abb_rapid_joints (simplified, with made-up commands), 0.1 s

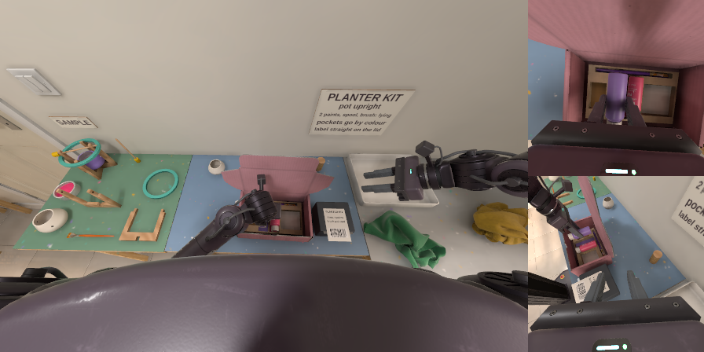R joints 23 112 -50 123 -22 35 56, 384 -312 227, 28 65 -71, 92 -40 0, 40. L joints 0 16 -48 120 -16 -96 62, 343 1 82, 29 -2 -96, -7 -100 0, 34. Torso joints 769. Base. Head 0 58. Camera 122 -3 685, 53 0 -85, 0 -100 0
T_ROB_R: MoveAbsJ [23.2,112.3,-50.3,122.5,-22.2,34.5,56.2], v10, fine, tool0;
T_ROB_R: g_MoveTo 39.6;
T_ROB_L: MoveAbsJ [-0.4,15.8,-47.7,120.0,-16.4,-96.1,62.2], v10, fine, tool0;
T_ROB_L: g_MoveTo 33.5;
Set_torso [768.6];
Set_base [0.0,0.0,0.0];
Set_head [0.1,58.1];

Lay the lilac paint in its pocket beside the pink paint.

T_ROB_L: MoveAbsJ [0.9,17.9,-50.0,117.9,-15.9,-93.0,64.9], v100, fine, tool0;
T_ROB_L: g_MoveTo 29.3;
